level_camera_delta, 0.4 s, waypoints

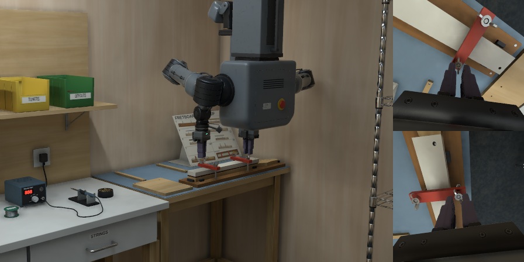R 270 568 2847, 0 100 1, 76 0 -65, 17. L 32 567 2744, 0 100 0, -44 0 -90, 15. Base. Camera 1588, 0 16 99, 100 -1 0

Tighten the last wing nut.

R492492508500458500500 L506492495500458500500 B500500500
